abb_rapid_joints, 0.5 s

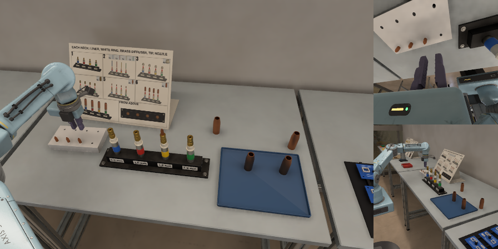R joints -54 70 -82 70 33 110 138, 638 242 121, -1 0 -100, -13 -99 0, 17. Torso joints 505. Base. Camera 48 -173 717, 71 6 -70, 6 -100 -3
MoveAbsJ [-53.9,70.0,-82.0,69.7,33.2,109.7,137.7], vmax, fine, tool0;
g_MoveTo 16.6;
Set_torso [504.6];
Set_base [0.0,0.0,0.0];

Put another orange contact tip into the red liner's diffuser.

MoveAbsJ [-54.6,74.1,-81.7,68.3,38.1,107.1,141.3], vmax, fine, tool0;
